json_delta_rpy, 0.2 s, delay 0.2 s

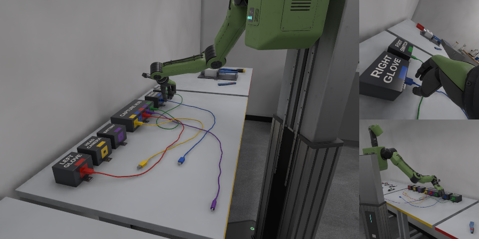R 328 -573 52, -4 -11 -99, -62 -78 11, 27, tips 15 26 125, 24 68 126, 7 68 125, -10 40 66. Base. Camera 470 746 517, -14 -90 -41, -99 16 -1

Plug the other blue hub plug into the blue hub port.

{"arm": {"position": {"x": -2.5, "y": 15.3, "z": 5.7}, "rotation": {"roll": 0.8, "pitch": 1.1, "yaw": 2.9}, "grip": 0.29}}
